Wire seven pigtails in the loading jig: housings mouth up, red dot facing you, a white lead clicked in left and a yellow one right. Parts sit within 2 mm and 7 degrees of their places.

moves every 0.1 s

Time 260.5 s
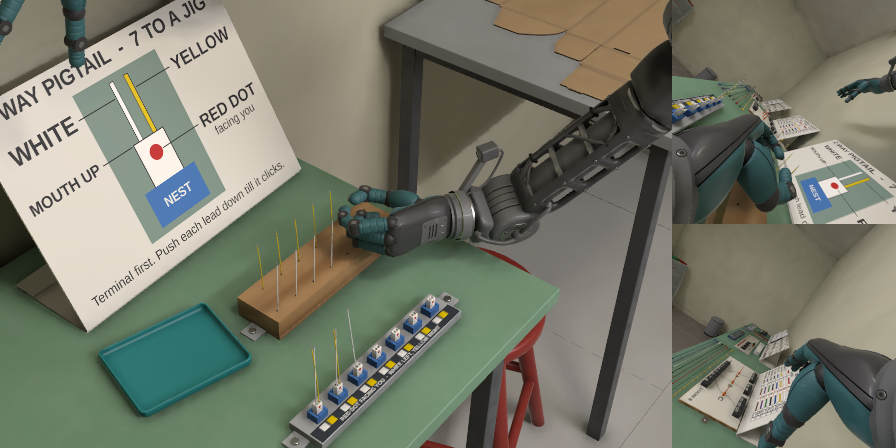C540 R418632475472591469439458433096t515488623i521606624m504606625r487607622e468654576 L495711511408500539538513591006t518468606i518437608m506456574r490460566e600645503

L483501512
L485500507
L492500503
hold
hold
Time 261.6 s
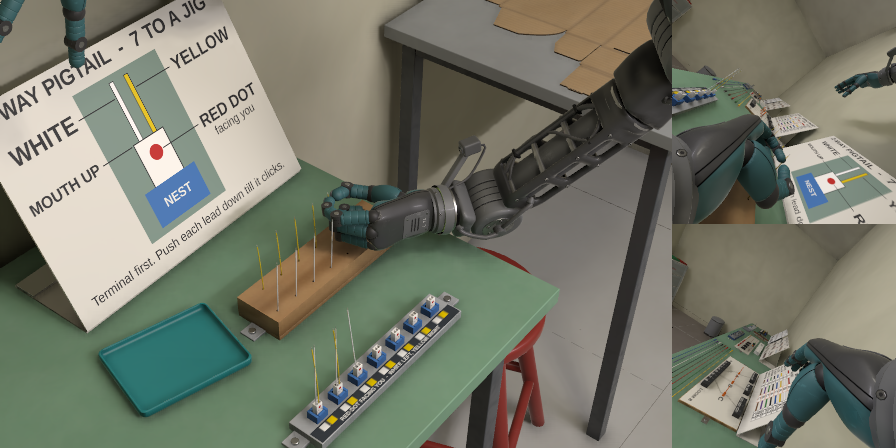C540 R418632475472591469439458433096t515488623i521606624m504606625r487607622e468654576 L491711514408500539539513591000t518464606i519444608m506456574r490460566e596647505

Lt500499500i500505500
Lt500502500i500502499
Lt500498499i501504498m500500499r500500499
Lt500496500i501503499m500500501r500500501
Li500502500m500500501r500500501
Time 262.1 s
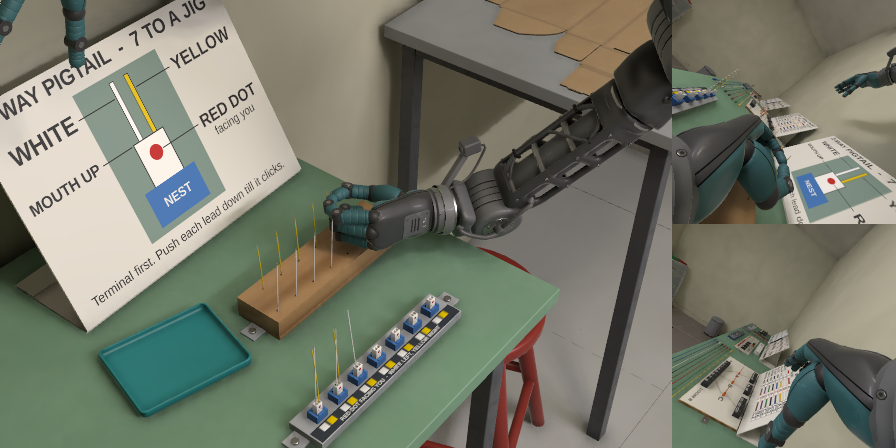C540 R418632475472591469439458433096t515488623i521606624m504606625r487607622e468654576 L491711514408500539539513591000t518461606i520448607m506457574r490460566e596647505

Lt500496501m500500501r500500501
Lt500498500
Lt500498498i500503498m500500499r500500498
Li501504498m500500497r500500497
Lr500500497
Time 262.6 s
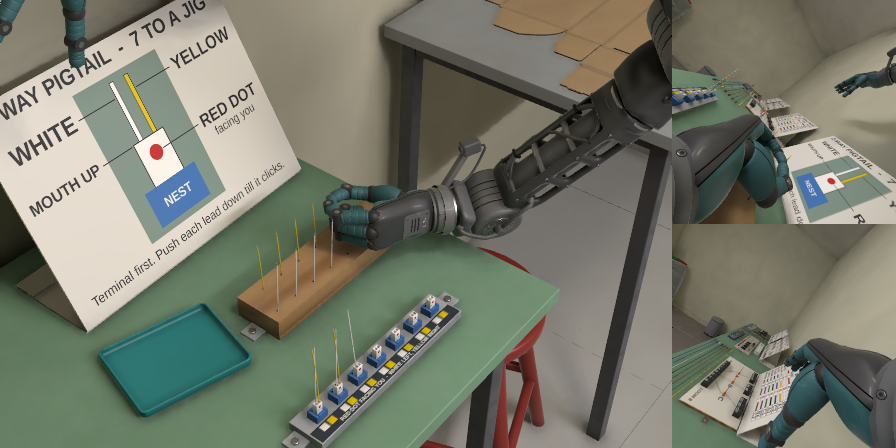C540 R418632475472591469439458433096t515488623i521606624m504606625r487607622e468654576 L491711514408500539539513591000t518460606i519449607m506457572r490460564e596647505

Lt501497499m500500497r500500497
Lt501495498i501504498m500500497r500500497
Lm500500497r500500497
Lm500500497r500500497
Lt500497498m500500497r500500497
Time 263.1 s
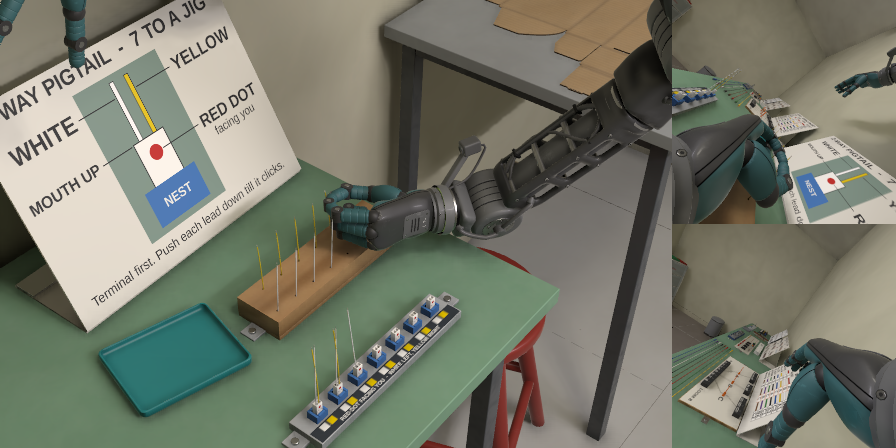C540 R418632475472591469439458433096t515488623i521606624m504606625r487607622e468654576 L491711514408500539539513591000t518460606i520449608m506457568r490460560e596647505

Lm500500497r500499498
Lm500499498
L500497500
L500491500
L501485500
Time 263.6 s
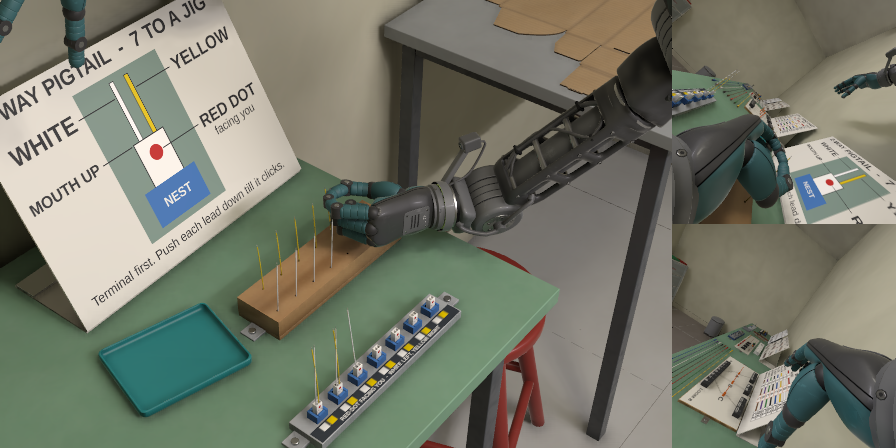C540 R418632475472591469439458433096t515488623i521606624m504606625r487607622e468654576 L490709514408500539539513591000t518460606i520450608m506456565r490459558e597646505

L501479499
L502479498
L505483498t500495497i500504497m500500499r500499499
L512489495
L523495491m500500498r500499498
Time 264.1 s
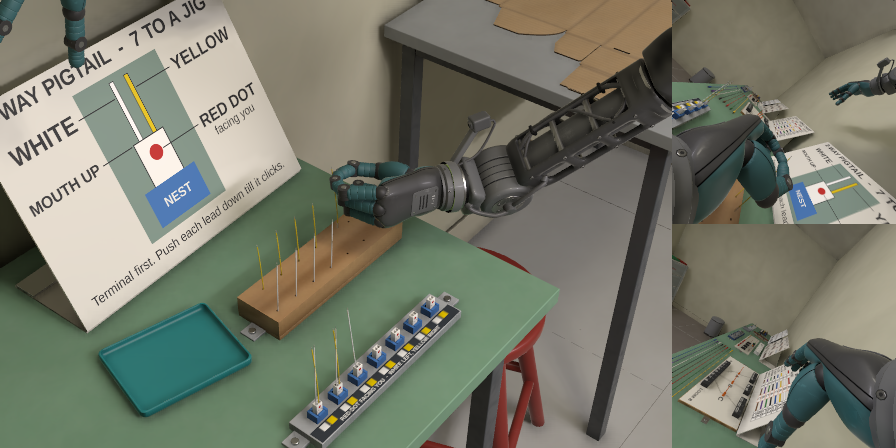C540 R418632475472591469439458433096t515488623i521606624m504606625r487607622e468654576 L494700512408500539539513591000t518460606i519449608m506456565r490458558e605642505

L529498482
L528499470t501496498i501504498
L520499460
L510500452m500500501r500500501e510497478
L504500449
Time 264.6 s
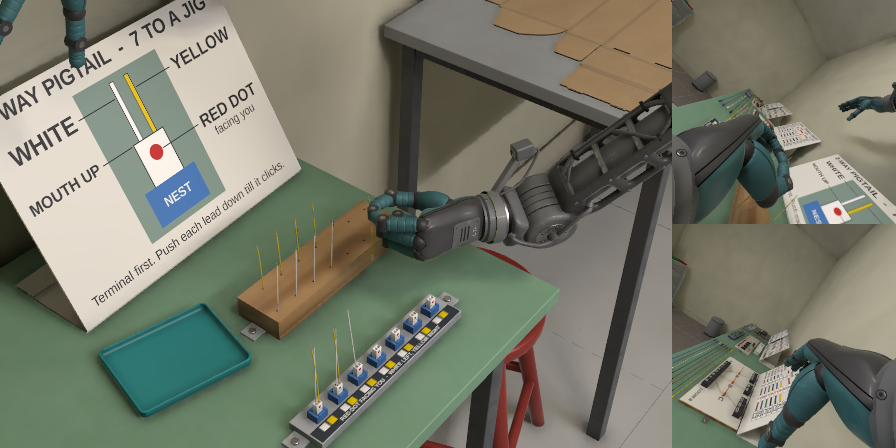C540 R418632475472591469439458433096t515488623i521606624m504606625r487607622e468654576 L504700494408500539539513591000t518460606i520450608m506456564r490458557e613638496

L501500449499499500500
L501499449
L501499448
L500500449500500499500
L500500450
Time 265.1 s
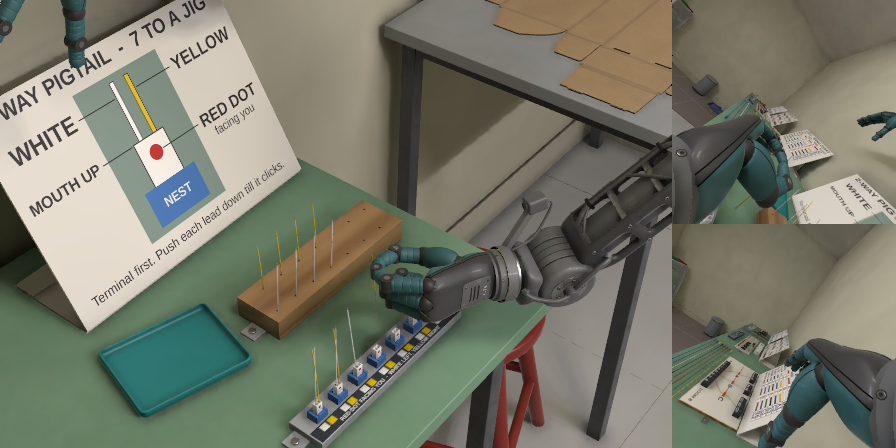C540 R418632475472591469439458433096t515488623i521606624m504606625r487607622e468654576 L504700468408501539539513591000t518460606i520450608m506456564r490458557e614638483

L495500459
L488501472
L486502487
L491501496
hold
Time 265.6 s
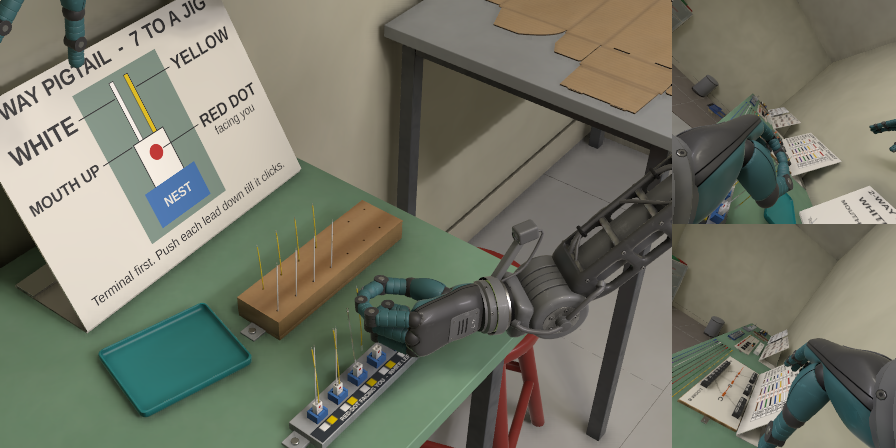C540 R418632475472591469439458433096t515488623i521606624m504606625r487607622e468654576 L499700458408502539538513591000t518460606i520450608m506456564r490458557e611640476

L500500500
hold
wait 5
L499504497
L498507494
L497506493
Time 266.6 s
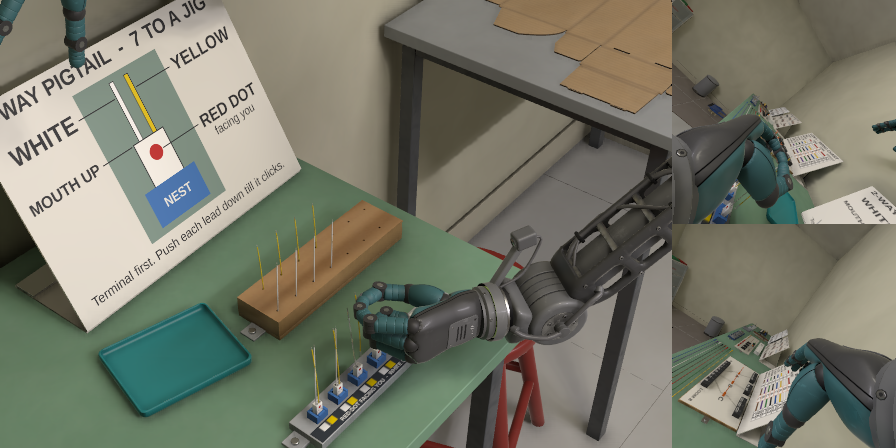C540 R418632475472591469439458433096t515488623i521606624m504606625r487607622e468654576 L499702456408502538538513591000t518460606i520450608m506456564r490458557e610641475

L498504495
L499503497
hold
L501501500
L501501501
